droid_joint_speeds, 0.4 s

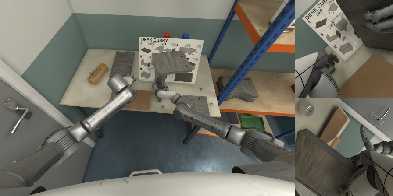R joints 18 34 -52 89 58 15 -111, 677 -129 928, 100 8 -1, -8 100 0, 11, tips 16 34 134, 25 61 135, 7 61 135, -11 61 131. L joints 28 16 -46 87 6 -63 35, 657 57 887, 5 6 -100, -94 33 -3, 104, tips 6 36 117, 24 -137 117, 7 -138 117, -12 -138 113. Torso joints 898. Base. Head -5 56. Camera 126 -7 1585, 56 -5 -83, -9 -100 0

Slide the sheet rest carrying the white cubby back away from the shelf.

[0.00, 0.00, 0.00, 0.00, 0.00, 0.00, 0.00, 0.99, 0.000, 0.000, 0.000, 0.000, 0.000, 0.000, 0.000, 0.000, 0.000, 0.000, 0.000, 0.000, -0.06, -0.14, 0.09, -0.18, -0.08, -0.01, 0.24, 0.00, 0.000, 0.000, 0.000, 0.000, 0.000, 0.000, 0.000, 0.000, 0.000, 0.000, 0.000, 0.000, 0.000, 0.000, 0.000, 0.000, 0.00, 0.00]
